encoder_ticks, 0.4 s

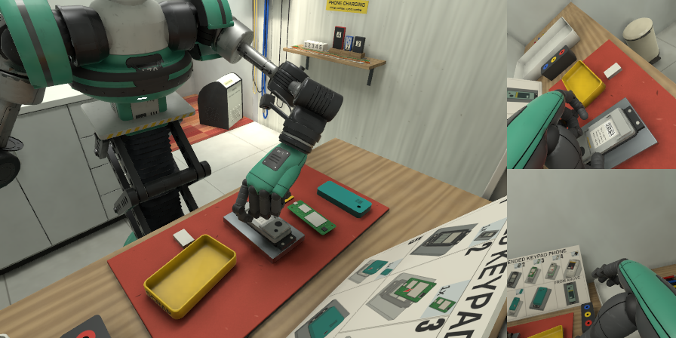R joints 2 28 54 139 78 -78 37, 406 -345 274, 51 66 -55, 86 -39 33, 96, tips 15 -12 123, 21 106 124, 4 106 125, -13 107 122, -28 104 102. L joints 67 22 -50 79 80 -80 -44, 552 17 55, 0 1 -100, -6 100 1, 33, tips 15 -14 108, 15 -80 110, 6 -43 74, -10 -40 66, -22 -39 60. Torso joints 213. Base. Camera 871 -253 425, -66 51 -55, 61 79 0
2075,2372,2666,3633,2931,1163,2473,96,15,-12,123,21,106,124,4,106,125,-13,107,122,-28,104,102,2812,2301,1475,2943,2960,1136,1546,33,15,-14,108,15,-80,110,6,-43,74,-10,-40,66,-22,-39,60,213,0,0,2048

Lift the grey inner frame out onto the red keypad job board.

2075,2371,2666,3632,2931,1163,2473,96,15,-12,123,21,106,124,4,106,125,-13,107,122,-28,104,102,2811,2297,1473,2938,2955,1143,1543,34,15,-14,108,15,-81,110,6,-43,74,-10,-40,66,-21,-39,60,213,0,0,2048
